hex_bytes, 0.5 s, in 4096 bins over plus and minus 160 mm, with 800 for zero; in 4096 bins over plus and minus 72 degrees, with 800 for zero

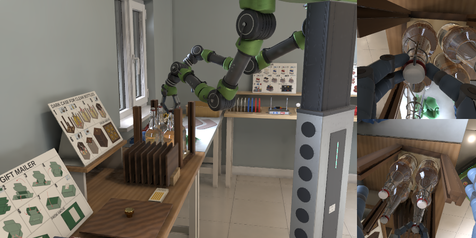R 13 249 2046, -18 98 -3, 98 18 -6, 126, tips 0 -75 145, 12 74 146, -12 74 146. L -46 351 1824, 7 100 -3, -93 7 36, 17, tips 0 17 145, 12 -17 147, -12 -17 146. Base. Camera 1414, 0 21 98, 100 1 0

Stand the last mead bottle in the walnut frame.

8038018028008008000008008008008008008008008008007F68037FF8087FB800A4980090080780073780080072980D800800800
